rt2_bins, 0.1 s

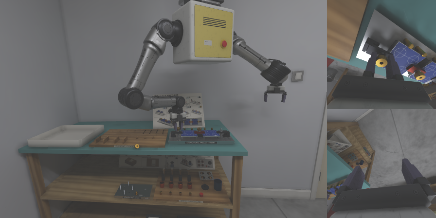R -119 -560 1037, 1 0 -100, -76 -65 -1, 94. L 99 116 903, 0 0 -100, -25 -97 0, 27. Base. Camera -714 638 1228, 87 -45 -20, -47 -88 -4

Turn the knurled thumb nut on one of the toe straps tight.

0 128 128 128 128 128 128 0 128 128 128 128 127 83 255 128 128 128
